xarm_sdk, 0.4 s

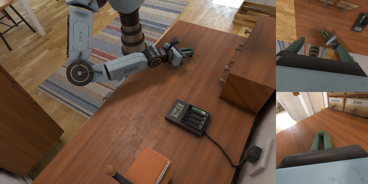R 382 -51 33, 47 83 -32, 87 -49 -1, 12. L 421 -32 340, 0 0 -100, 0 -100 0, 110. Camera 620 -714 640, -41 45 -79, 82 56 -11
right.set_servo_cartesian([381.6, -51.3, 32.5, -178.8, -71.6, 59.3])
right.set_gripper_position(97)
left.set_servo_cartesian([420.7, -31.7, 339.9, 180.0, 0.0, 0.1])
left.set_gripper_position(850)

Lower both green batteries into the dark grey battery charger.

right.set_servo_cartesian([384.2, -56.2, 45.8, -178.1, -70.5, 57.7])
right.set_gripper_position(75)
